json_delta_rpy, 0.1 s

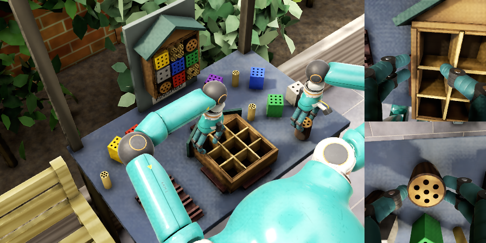R 312 -415 81, -1 0 -100, 0 100 0, 45, tips 0 -31 145, 12 31 147, -12 32 147. L 440 -87 98, 2 9 -100, 0 -100 -9, 41, tips 0 29 145, 12 -28 147, -12 -28 147. Base. Camera -215 451 1222, 54 -36 -76, -61 -79 -5

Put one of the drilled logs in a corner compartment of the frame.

{"right": {"position": {"x": 1.9, "y": 21.7, "z": 19.3}, "rotation": {"roll": -0.1, "pitch": 0.0, "yaw": -2.0}, "grip": 0.24}, "left": {"position": {"x": 9.6, "y": 23.7, "z": 0.6}, "rotation": {"roll": -0.7, "pitch": 0.1, "yaw": 0.0}}}
